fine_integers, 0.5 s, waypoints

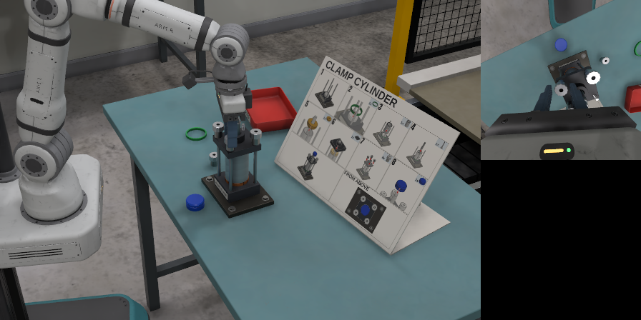R 492 -136 193, 0 0 -100, -3 100 0, 35. Camera 336 -1386 1027, 12 81 -58, 99 -14 0
49228,-13631,19312,408,-31389,-2,3521

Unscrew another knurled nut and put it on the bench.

49238,-13630,19292,-687,-31383,-3,1321
